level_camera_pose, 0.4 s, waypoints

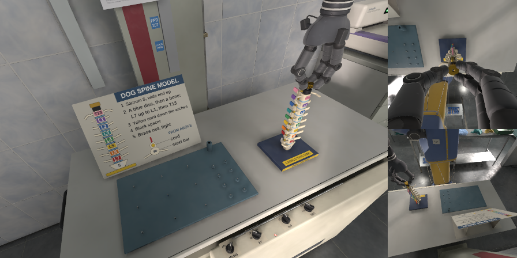R 319 305 516, 0 100 -1, 96 0 29, 13, tips 0 -19 177, 15 16 177, -15 15 177. Base. Camera 616, -6 67 74, 100 9 0
R580576379500600499596500529013t500500500i500500500m500500500 B500500500

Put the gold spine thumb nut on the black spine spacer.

R579577379500600500591500459000t500506498i500495498m500496499
